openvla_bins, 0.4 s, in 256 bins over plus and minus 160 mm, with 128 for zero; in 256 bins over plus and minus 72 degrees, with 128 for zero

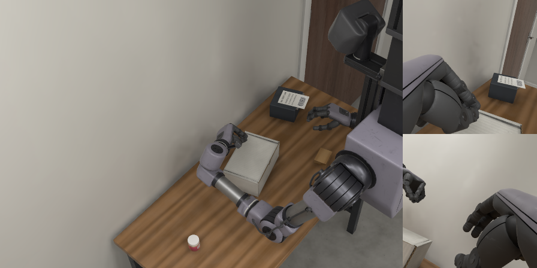R 428 -42 2061, -81 30 50, -54 -70 -45, 34, tips 15 22 124, 23 71 125, 5 71 125, -11 40 66, -27 37 60. L 157 12 1981, 69 17 71, 25 86 -45, 0, tips 14 -40 123, 21 -50 125, 5 -49 124, -12 -42 61, -27 -39 55. Base. Camera 1702, -8 -65 -75

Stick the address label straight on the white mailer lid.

128 128 128 128 128 128 90 128 128 128 128 128 128 128 128 128 128 128 128 128 128 128 128 128 128 128 128 128 0 128 128 128 128 128 128 128 128 128 128 128 128 128 128 128 125 45 145
